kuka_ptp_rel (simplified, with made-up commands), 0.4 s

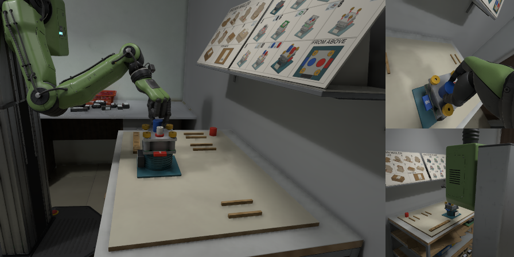R joints 17 25 111 -99 44, 516 -345 978, 2 0 -100, 71 -71 1, 15, tips 13 26 124, 15 67 125, 7 45 63, -10 43 56. Torso joints 771. Base. Camera 514 -1081 1193, 15 94 -30, 99 -13 7

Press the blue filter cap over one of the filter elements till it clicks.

PTP_REL {A1 1.13, A2 0.44, A3 2.02, A4 -3.00, A5 -0.18}
GRIP(0.2)
